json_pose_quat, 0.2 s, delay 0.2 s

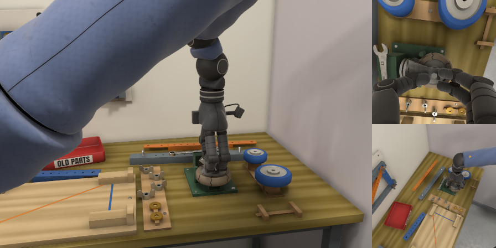R 412 -704 70, 0 0 -100, -99 10 0, 14, tips 0 -19 159, 15 17 160, -15 17 160. Base. Camera -316 -415 434, 91 -28 -30, -30 -96 -2
{"arm": {"position": [0.412, -0.704, 0.070], "rotation": [0.001, 0.671, -0.742, -0.002], "gripper": 0.014, "thumb": [0.000, -0.019, 0.159], "index": [0.015, 0.017, 0.160], "middle": [-0.015, 0.017, 0.160]}, "base": [0.000, 0.000, 0.000]}

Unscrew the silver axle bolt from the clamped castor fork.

{"arm": {"position": [0.417, -0.706, 0.068], "rotation": [0.002, 0.332, -0.943, -0.006], "index": [0.015, 0.018, 0.160]}}
